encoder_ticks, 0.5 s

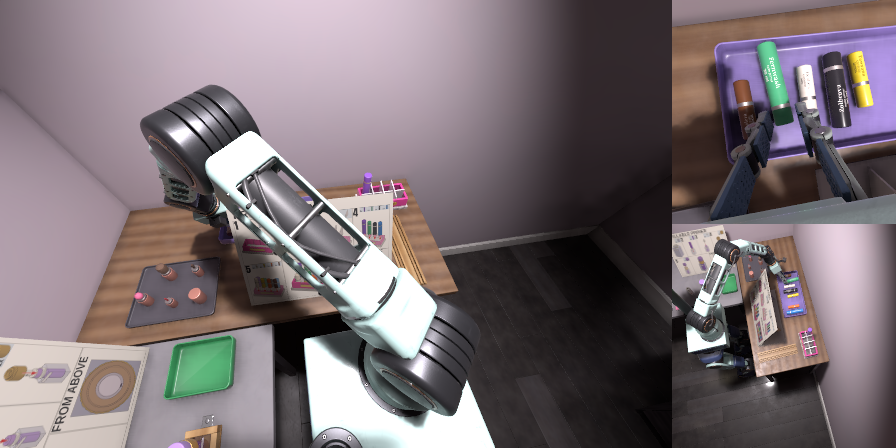R joints -45 54 -2 85 -36 36 -112, 541 355 65, 38 -14 -92, 5 -98 17, 32. Torso joints 408. Base. Head -10 54. Camera -8 122 734, 58 -10 -81, -17 -98 0
1531,2666,2028,3016,1641,2454,775,32,408,0,0,2048,1933,2662

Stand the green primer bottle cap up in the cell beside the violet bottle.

1524,2710,2003,2989,1662,2431,767,32,407,0,0,2048,1934,2661
